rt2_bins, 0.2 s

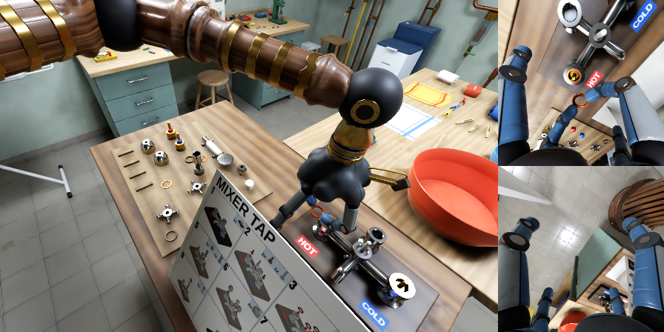R 558 -415 323, 0 0 -100, 0 100 0, 195, tips 0 -110 179, 109 0 179, 0 109 179, -109 0 179. L 719 240 125, 0 0 -100, 2 -100 0, 27, tips 0 23 163, 121 0 175, 0 -23 163, -121 0 174. Base. Camera 439 43 569, 32 62 -71, 91 -41 4

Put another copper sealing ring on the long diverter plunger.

0 128 128 128 128 128 128 0 128 128 128 128 128 128 128 128 128 128 128 128 145 96 136 128 129 120 240 128 128 128 128 128 128 128 128 128 128 128 128 128 128 128
